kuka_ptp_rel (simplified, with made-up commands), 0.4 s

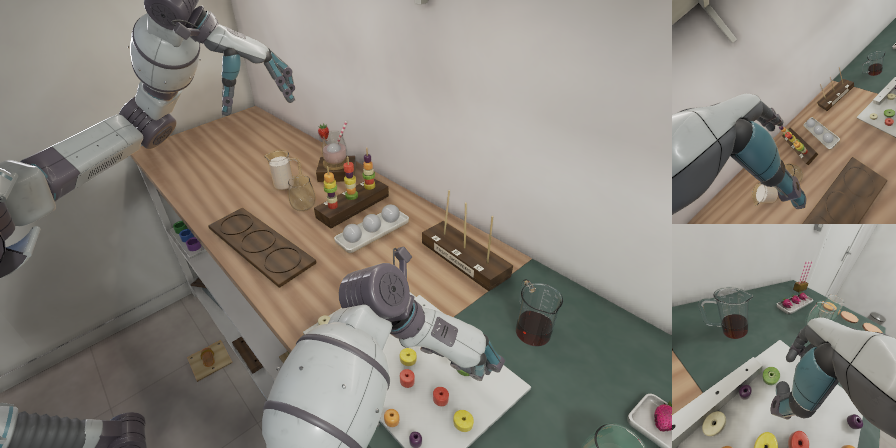R joints 96 46 -61 98 -145 88 -83, 880 -284 57, 22 19 -96, 65 -76 0, 25, tips 24 27 133, 25 90 135, 8 54 93. L joints 114 50 -38 112 68 -112 45, 689 274 398, 0 0 -100, -100 0 0, 119, tips 21 14 152, 30 -130 154, 6 -130 154. Torso joints 363. Base. Camera 584 -700 756, 19 78 -60, 94 -32 -11

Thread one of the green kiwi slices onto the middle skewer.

R: PTP_REL {A1 -0.61, A2 -2.21, A3 -1.02, A4 -3.70, A5 -1.57, A6 -2.37, A7 -0.03}
